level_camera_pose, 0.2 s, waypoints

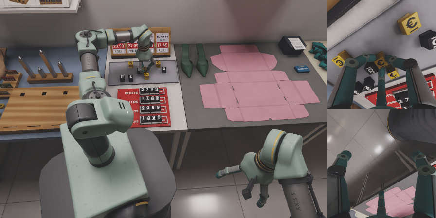R 287 660 185, 0 100 0, -39 0 92, 142, tips 0 -82 147, 71 41 147, -71 41 147. L -79 882 895, 0 100 1, 99 0 11, 27, tips 0 19 147, 20 -12 147, -20 -11 147. Base. Camera 915, 3 83 56, 100 -4 0
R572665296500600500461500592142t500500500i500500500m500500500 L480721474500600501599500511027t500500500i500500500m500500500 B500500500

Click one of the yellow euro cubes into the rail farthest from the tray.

L480721474500600500600500509010t500496497i490506496m510506496
